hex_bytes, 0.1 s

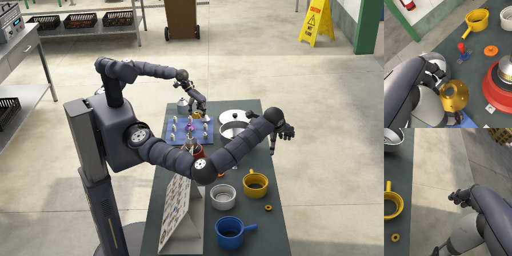R 272 971 1300, -1 100 0, 51 0 86, 96, tips 15 -12 123, 21 106 124, 4 106 125, -13 107 122, -28 104 102. L -55 1134 1828, -10 97 -23, -90 1 43, 37, tips 15 -11 124, 15 -82 126, 6 -43 68, -10 -41 61, -21 -40 55. Base. Camera 1336, -4 55 83, 100 7 0

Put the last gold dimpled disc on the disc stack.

8008008008008008000008008008008008008008008008008008008008008008009187C07E07ED807839C50800800800800800800800800800800800800800800800800800800
